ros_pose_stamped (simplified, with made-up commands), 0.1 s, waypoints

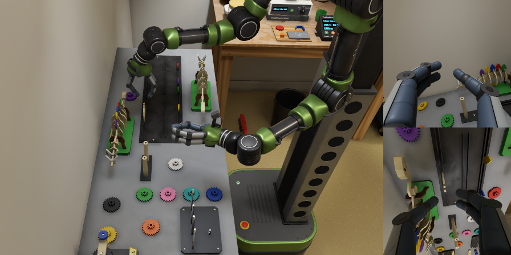R 649 -35 1007, -9 10 -99, -100 1 9, 32, tips 0 -25 146, 12 24 147, -12 24 147. L 526 281 1127, 99 -5 12, -1 -94 -34, 22, tips 0 20 145, 12 -19 147, -12 -19 147. Base. Camera 546 1059 1945, -6 -69 -72, -100 4 5
right_pose: {position: {x: 0.6493, y: -0.0350, z: 1.0073}, orientation: {x: -0.700, y: 0.711, z: 0.066, w: 0.002}}
right_gripper: {position: 0.0318}
right_thumb: {thumb_x: 0.0000, thumb_y: -0.0250, thumb_z: 0.1457}
right_index: {index_x: 0.0115, index_y: 0.0241, index_z: 0.1467}
right_middle: {middle_x: -0.0115, middle_y: 0.0237, middle_z: 0.1466}
left_pose: {position: {x: 0.5264, y: 0.2806, z: 1.1270}, orientation: {x: -0.650, y: 0.132, z: -0.740, w: 0.110}}
left_gripper: {position: 0.0220}
left_thumb: {thumb_x: 0.0000, thumb_y: 0.0202, thumb_z: 0.1452}
left_index: {index_x: 0.0115, index_y: -0.0186, index_z: 0.1470}
left_middle: {middle_x: -0.0115, middle_y: -0.0192, middle_z: 0.1466}
base: {forward: 0.0000, left: 0.0000, turn_left: 0.000}

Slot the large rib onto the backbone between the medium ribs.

right_pose: {position: {x: 0.6525, y: -0.0345, z: 0.9837}, orientation: {x: -0.702, y: 0.709, z: 0.067, w: 0.008}}
right_gripper: {position: 0.0315}
right_thumb: {thumb_x: 0.0000, thumb_y: -0.0247, thumb_z: 0.1456}
right_index: {index_x: 0.0115, index_y: 0.0242, index_z: 0.1467}
right_middle: {middle_x: -0.0115, middle_y: 0.0238, middle_z: 0.1465}
left_pose: {position: {x: 0.5257, y: 0.2801, z: 1.1274}, orientation: {x: -0.650, y: 0.132, z: -0.740, w: 0.110}}
left_gripper: {position: 0.0218}
left_thumb: {thumb_x: 0.0000, thumb_y: 0.0203, thumb_z: 0.1452}
left_index: {index_x: 0.0115, index_y: -0.0185, index_z: 0.1471}
left_middle: {middle_x: -0.0115, middle_y: -0.0183, middle_z: 0.1468}
base: {forward: 0.0000, left: -0.0002, turn_left: 0.000}
